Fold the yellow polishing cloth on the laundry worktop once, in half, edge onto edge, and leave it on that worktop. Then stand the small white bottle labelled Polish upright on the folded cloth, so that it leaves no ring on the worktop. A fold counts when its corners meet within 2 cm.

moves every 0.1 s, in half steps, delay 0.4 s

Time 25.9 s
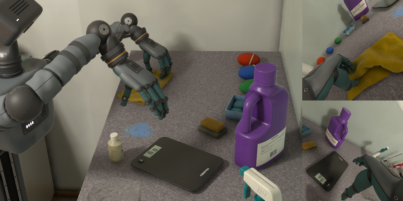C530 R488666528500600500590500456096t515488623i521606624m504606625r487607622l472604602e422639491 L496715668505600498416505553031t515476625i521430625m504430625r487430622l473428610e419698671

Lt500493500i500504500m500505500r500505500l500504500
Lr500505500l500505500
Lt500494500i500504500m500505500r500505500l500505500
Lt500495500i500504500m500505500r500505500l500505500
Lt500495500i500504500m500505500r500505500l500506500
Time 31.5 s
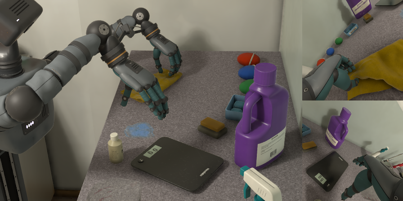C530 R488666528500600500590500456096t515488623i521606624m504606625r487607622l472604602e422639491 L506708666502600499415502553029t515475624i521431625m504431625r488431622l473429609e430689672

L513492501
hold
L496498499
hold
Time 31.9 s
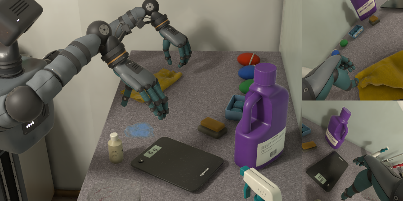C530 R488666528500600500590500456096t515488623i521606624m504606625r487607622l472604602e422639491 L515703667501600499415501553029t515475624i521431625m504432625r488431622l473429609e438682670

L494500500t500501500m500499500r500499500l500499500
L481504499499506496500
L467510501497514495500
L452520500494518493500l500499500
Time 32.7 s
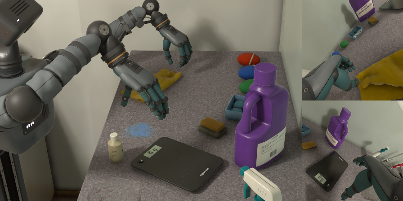C530 R488666527500600500590500456096t515488623i521606624m504606625r487607622l472604602e421639491 L512704668504600497419505559030t515476624i521431625m504431625r488430622l472429609e434686671

L498522499
L498512499
hold
hold
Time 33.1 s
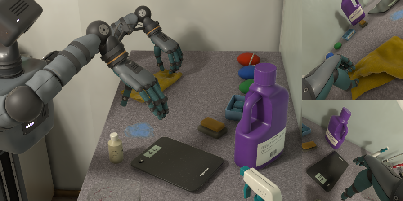C530 R488666528500600500590500456096t515488623i521606624m504606625r487607622l472604602e422639491 L506712668506600495424508565030t515476624i521431625m504431625r488430622l472428609e429691672

hold
hold
L499500498t500498500i500501500m500503500r500503500l500503500
Lt500496500i500504500m500505500r500506500l500505500
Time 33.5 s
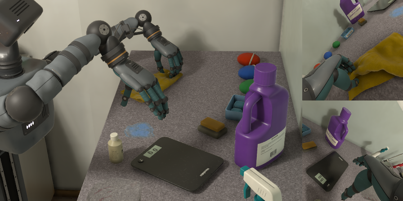C530 R488666528500600500590500456096t515488623i521606624m504606625r487607622l472604602e422639491 L506714668506600495424508565030t515476624i521431625m504431625r488430622l472428609e428691672

Lm500505500l500505500
Lt500496500i500504500m500505500r500506500l500505500
Lt500497500i500504500m500505500r500506500l500505500
Lt499497500i500504500m500505500r500506500l500505500
Lt499497500i500504500m500505499r500506500l500505500
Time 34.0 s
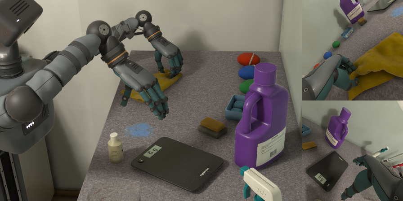C530 R488666528500600500590500456096t515488623i521606624m504606625r487607622l472604602e422639491 L506715668506600495424508565023t515473624i521434625m504435625r488435622l472432609e428691671

Lt500496500i500504500m500505500r500506500l500505500
Lt500496500i500504500m500505500r500506500l500505500
Lt500496500i500504500m500504500r500506500l500505500
Lt500496500i500504500m500505500r500506500l500505500
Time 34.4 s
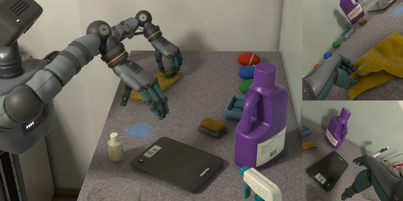C530 R488666528500600500590500456096t515488623i521606624m504606625r487607622l472604602e422639491 L506714668506600495424508565015t515469624i521439625m504441625r488442622l472438609e428691671

Lt500496500i500504500m500505500r500506499l500505500
Lt500496500i500504500m500505500l501505500
Lt500495500i500505500m500506500l501505500
Lt500495500i500505500
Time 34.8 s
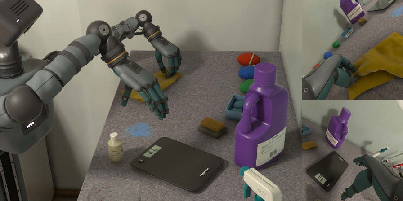C530 R488666528500600500590500456096t515488623i521606624m504606625r487607622l472604602e422639491 L506714668506600495424508565005t515465624i521443625m504446625r488449622l472444609e428691671

Lt500494499i500505499
Lt500495500i500506499
Lt500491497i499504498m500504497
Lt501485495i499507498m500506497
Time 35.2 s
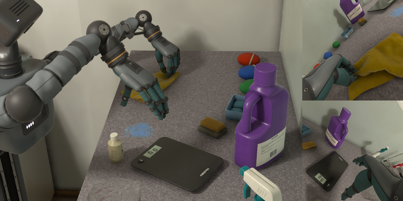C530 R488666528500600500590500456096t515488623i521606624m504606625r487607622l472604602e422639491 L506714668506600495424508565000t515463625i521447626m504451627r488453621l473450609e428691671

Lt501480493i498510496m500507496
L498498499
L497488497
L497476497
L499462496502500501500
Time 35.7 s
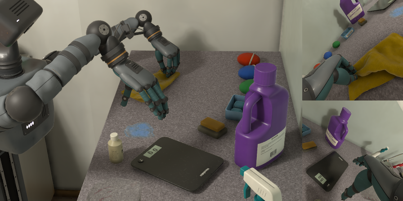C530 R488666528500600500590500456096t515488623i521606624m504606625r487607622l472604602e422639491 L506714668506600495424508565000t515462625i521448626m503451626r488453621l473451609e428691671

L503454495506500507500
L504460493508500508500
L502472493506500507500
L499484496
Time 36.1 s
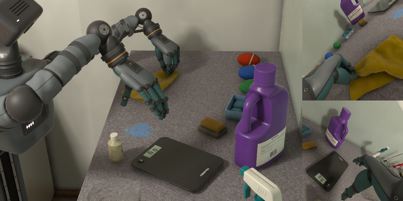C530 R488666528500600500590500456096t515488623i521606624m504606625r487607622l472604602e422639491 L506710668505600496424507565000t515461625i521447626m503452626r488453621l473451609e430690672

hold
L498498499
hold
L499498496
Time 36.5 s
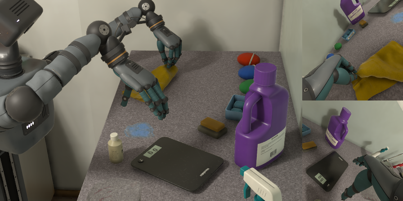C530 R488666527500600500590500456096t515488623i521606624m504606625r487607622l472604602e421639491 L507704667500600500424501565000t515461625i521447626m503452626r488453621l473451609e434685671

L506496490
L512494484499500498500
L522494475497500497500
L531496467497500495500
L534506464496500493500
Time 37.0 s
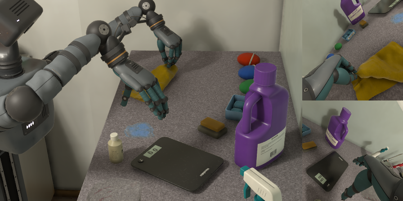C530 R488666528500600500590500456096t515488623i521606624m504606625r487607622l472604602e422639491 L507703667500600499424501565000t515461625i521447626m503452626r488453621l473451609e435685671

L532516465494500491500
L527524468494500491500
L521526472494500493500
L513524478495500495500
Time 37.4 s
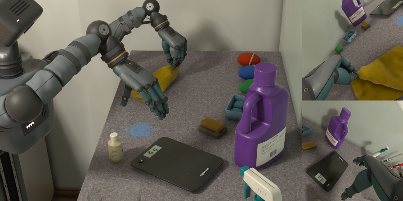C530 R488666528500600500590500456096t515488623i521606624m504606625r487607622l472604602e422639491 L514703661503600498424504565000t515461625i521447626m503452626r488453621l473451609e438683670

L507518486497500495500
L502510493
hold
hold
